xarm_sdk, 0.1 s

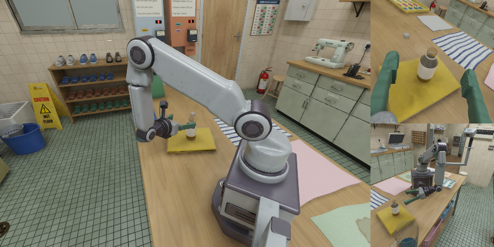R 327 -156 175, -9 -94 -32, -100 9 0, 100. Camera 40 381 566, 37 -75 -55, -89 -45 0
arm.set_servo_cartesian([327.3, -155.8, 174.6, -179.7, -71.5, -95.4])
arm.set_gripper_position(847)

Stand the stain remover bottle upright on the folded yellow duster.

arm.set_servo_cartesian([327.8, -152.2, 188.6, -180.1, -71.7, -95.3])
